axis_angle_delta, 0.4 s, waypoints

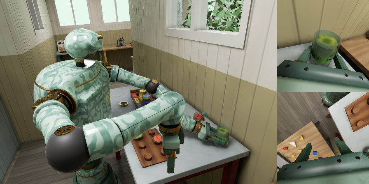R 473 -247 208, -1 0 -100, -18 98 1, 78. L 734 119 40, 94 -10 -34, -11 -99 0, 67. Base. Camera 494 -713 662, -21 89 -40, 98 21 -6

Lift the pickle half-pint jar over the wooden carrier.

right position: 0.0 0.0 0.0
left position: 0.0 0.0 0.3; rotation: -0.27 -0.62 0.74 0.1; gripper: 5.5
base: 0.0 0.0 0.0
